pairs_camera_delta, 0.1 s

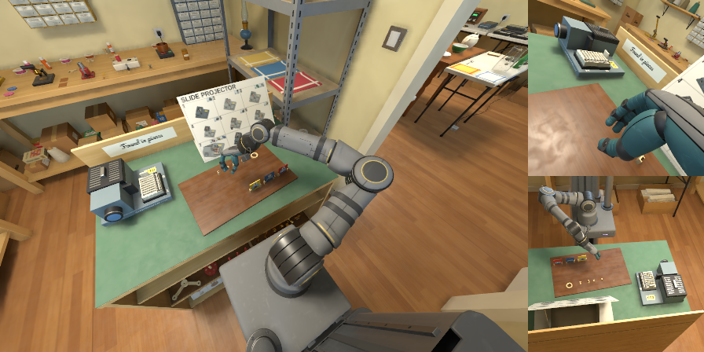R -132 -24 668, -16 79 59, -89 -38 26, 18, tips 13 24 105, 20 54 105, 5 55 105. Base. Camera 640, 0 -62 -79

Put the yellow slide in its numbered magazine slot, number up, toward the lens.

position x=+54 y=-7 z=+7 rotation rx=-5.5 ry=+3.5 rz=+9.3 grip=+1 thumb thumb_x=+1 thumb_y=+0 thumb_z=+0 index index_x=+0 index_y=+0 index_z=+0 middle middle_x=+0 middle_y=-1 middle_z=-1
